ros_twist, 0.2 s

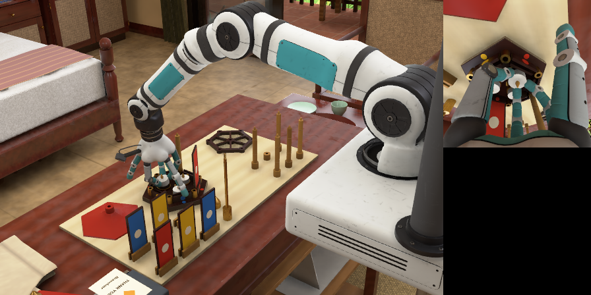R 722 -55 60, 3 -16 -99, 14 -98 16, 27, tips 0 -22 146, 95 -31 143, 13 18 146, -12 16 146, -96 -31 142. Base. Camera -240 844 875, 56 -68 -49, -78 -62 -4

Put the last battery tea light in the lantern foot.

twist: {linear: {x: -0.009, y: 0.001, z: -0.010}, angular: {x: 0.02, y: -0.08, z: 0.00}}
gripper: {position: 0.012}
thumb: {thumb_x: 0.000, thumb_y: 0.000, thumb_z: 0.000}
index: {index_x: 0.000, index_y: 0.000, index_z: 0.000}
middle: {middle_x: 0.000, middle_y: 0.000, middle_z: 0.000}
ring: {ring_x: 0.000, ring_y: 0.000, ring_z: 0.000}
little: {little_x: 0.000, little_y: 0.000, little_z: 0.000}
cmd_vel: {linear: {x: 0.000, y: 0.000}, angular: {z: 0.00}}
